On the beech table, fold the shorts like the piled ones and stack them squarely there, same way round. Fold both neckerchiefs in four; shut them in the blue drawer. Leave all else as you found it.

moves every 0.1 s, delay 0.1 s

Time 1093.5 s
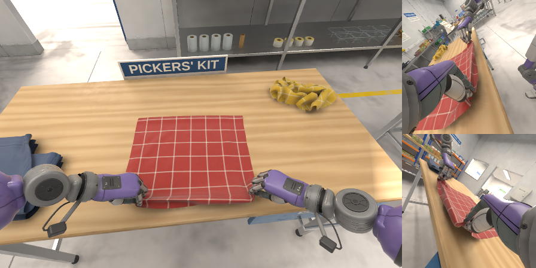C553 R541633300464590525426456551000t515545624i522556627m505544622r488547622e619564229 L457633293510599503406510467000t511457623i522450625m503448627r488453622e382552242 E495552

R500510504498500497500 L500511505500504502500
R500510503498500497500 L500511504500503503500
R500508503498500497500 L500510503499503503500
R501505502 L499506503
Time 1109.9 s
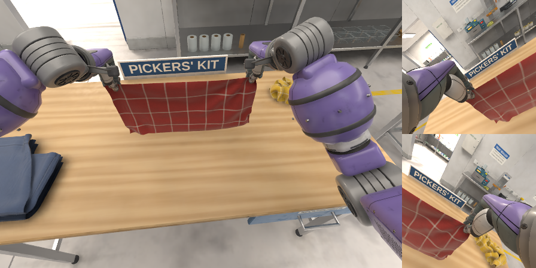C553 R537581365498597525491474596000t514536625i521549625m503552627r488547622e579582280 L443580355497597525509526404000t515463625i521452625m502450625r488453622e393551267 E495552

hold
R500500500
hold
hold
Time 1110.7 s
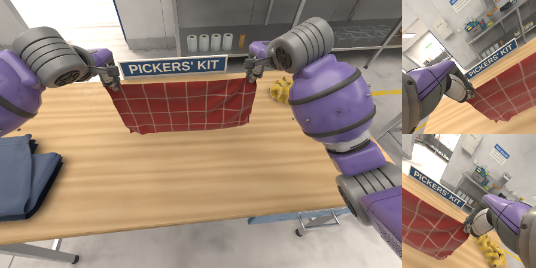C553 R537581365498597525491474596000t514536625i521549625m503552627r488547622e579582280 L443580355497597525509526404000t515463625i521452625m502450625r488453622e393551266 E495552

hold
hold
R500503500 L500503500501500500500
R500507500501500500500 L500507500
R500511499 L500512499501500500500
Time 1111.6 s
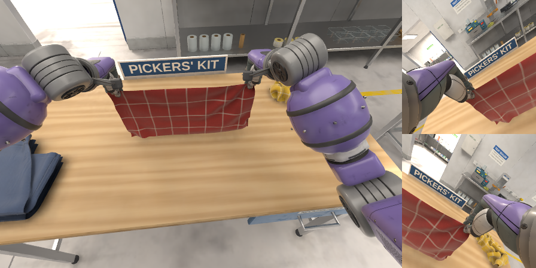C553 R537586364497596528491472596000t514536625i521549625m503552627r488547622e580585276 L443586355497596528509528404000t515463625i521452625m502450625r488453622e393554264 E495552

R501514491503500500500 L501516492503500500500
R501512487503500500500 L501514488504500500500
R501511482504500500500e511507478 L501512484504500501500
R502510477504500501500 L502509478504500501500
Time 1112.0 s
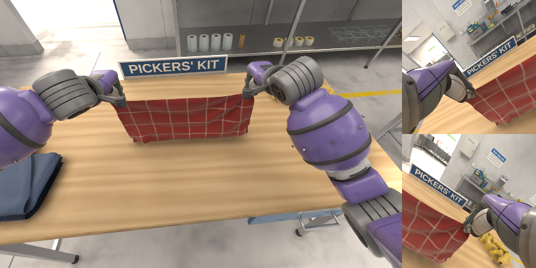C553 R537592360497595532491468594000t514536625i521549625m503552627r488547622e582589269 L443593352497595532509532406000t515463625i521452625m502450625r488453622e392557260 E495552

R503509474504500501500 L503509474504500500500
R503508473504500500500 L502509473504500500500e492501482
R502509473504500500500 L502509473504500501500e492500483
R502510476504500500500 L502510475503500501500
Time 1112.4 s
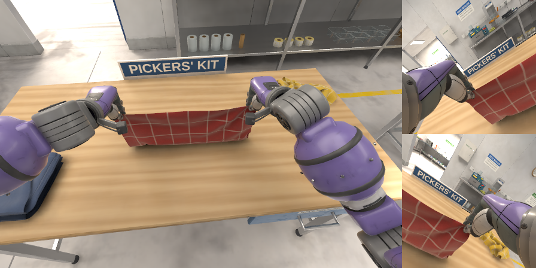C553 R538596350496592538491462592000t514536625i521549625m503552627r488547622e587592257 L444597342496593538509538408000t515463625i521452625m502450625r488453622e389559253 E495552

R502512478503500500500 L502512477503500500500
R502514479503500501500 L502514478504500500500
R502516480503500501500 L502515479503500500500
R502517481503500500500 L502516480503500500500
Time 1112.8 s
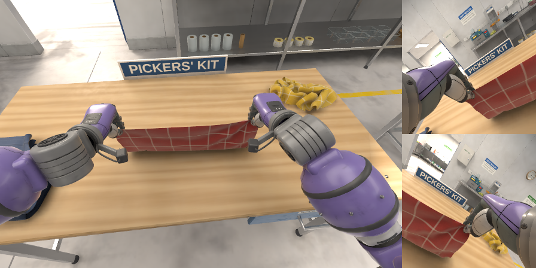C553 R539601341496590543492457590000t514536625i521549625m503552627r488547622e589595244 L445601332495590543508543410000t515463625i521452625m502450625r488453622e386561246 E495552

R502518481503500500500 L502518481503500500500
R502518482504500500500 L502518482504500501500
R502518481504500500500 L502519482504500501500
R501519481503500500500 L502519481503500500500
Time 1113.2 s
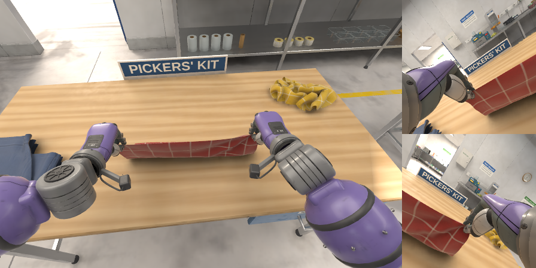C553 R540608333495588547492453588000t514536625i521549625m503552627r488547622e590595231 L446608324495588547508547412000t515463625i521452625m502450625r488453622e386564240 E495552

R501518482503500500500 L501519481503500500500
R502518483503500500500 L501519482503500501500e501505491
R502519483503500501500 L501519483503500501500
R502520483504500501500 L502519483504500500500
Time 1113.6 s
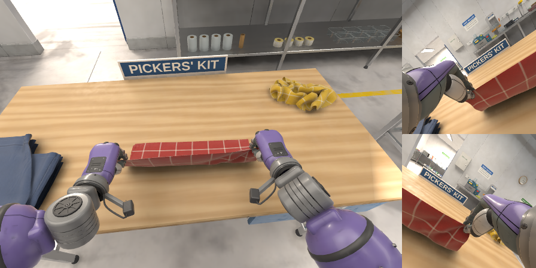C553 R541615325495586551492448585000t514536625i521549625m503552627r488547622e588595218 L446616316495586551508551415000t515463625i521452625m502450624r488453622e387566236 E495552

R502519484504500500500 L502519483504500500500
R501518483503500500500 L501519483503500500500
R501519483503501500500 L501520483503500500500
R502519483504501500500 L502519483503500500500
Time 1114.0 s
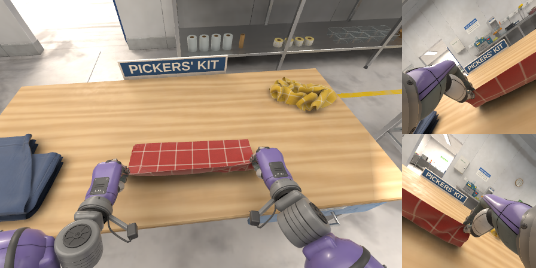C553 R541624318494583556492444583000t514536625i521549625m503552627r488547622e582595206 L447624309494583556507556417000t515464625i521452625m502450624r488453622e388570231 E495552

R502519482504500501500 L502518482503500501500
R502517483503500501500 L501517483503500501500
R502516485503500500500 L501516484503500500500
R501514486503500500500 L501514486503500500500
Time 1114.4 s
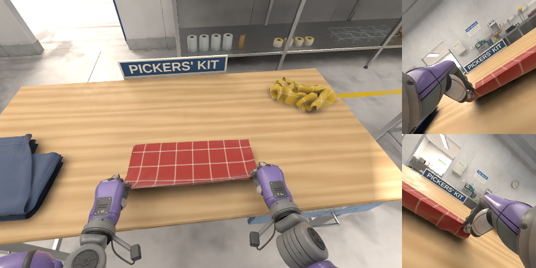C553 R542631311494580560493440580000t514536625i521549625m503552627r488547622e571594194 L448632302494580559507560420000t515464625i521452625m502450624r488453622e390574227 E495552

R501512487502500500500 L501512488503500500500e504506497
R501510489502500500500 L501511489e504506499
R501509491 L501509491502500500500e504505498
R501508493501500500500 L501507492
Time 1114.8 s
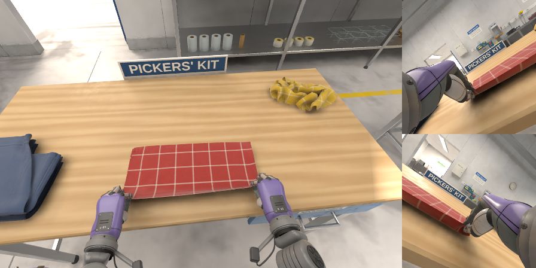C553 R542636306494578563492437577000t514536625i521549625m503552627r488547622e560592187 L448637297494578562507563422000t515464625i521452625m502450624r488453622e392576225 E495552

R501505495501500500500 L500505494
R500503497
R500502498
L501500500501499500500
